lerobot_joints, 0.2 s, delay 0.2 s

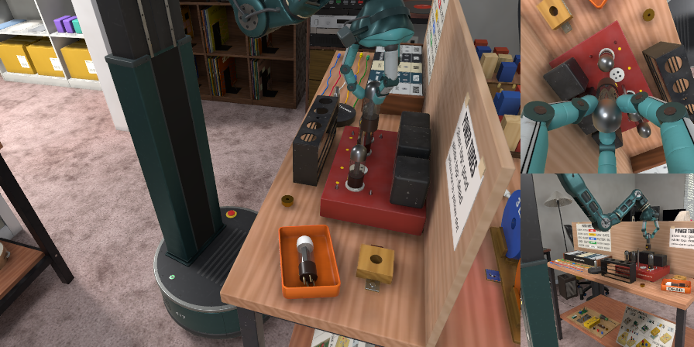R joints 5 28 100 -26 -95 -148, 548 -92 261, 1 0 -100, -68 74 -1, 24, tips 0 -20 151, 17 10 151, -18 10 151. Torso joints 828. Camera 712 -711 558, -45 65 -61, 85 53 -6
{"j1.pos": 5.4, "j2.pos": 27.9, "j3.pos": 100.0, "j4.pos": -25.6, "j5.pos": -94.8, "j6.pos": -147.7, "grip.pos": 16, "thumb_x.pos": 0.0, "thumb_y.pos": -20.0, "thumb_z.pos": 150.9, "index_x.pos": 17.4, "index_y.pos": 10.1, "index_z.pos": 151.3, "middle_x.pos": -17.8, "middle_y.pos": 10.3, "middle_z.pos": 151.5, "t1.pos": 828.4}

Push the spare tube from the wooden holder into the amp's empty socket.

{"j1.pos": 2.2, "j2.pos": 20.7, "j3.pos": 94.7, "j4.pos": -26.9, "j5.pos": -85.6, "j6.pos": -139.9, "grip.pos": 6, "thumb_x.pos": 0.0, "thumb_y.pos": 7.0, "thumb_z.pos": 134.7, "index_x.pos": -16.9, "index_y.pos": -9.5, "index_z.pos": 124.8, "middle_x.pos": 16.7, "middle_y.pos": -9.4, "middle_z.pos": 124.1, "t1.pos": 828.5}
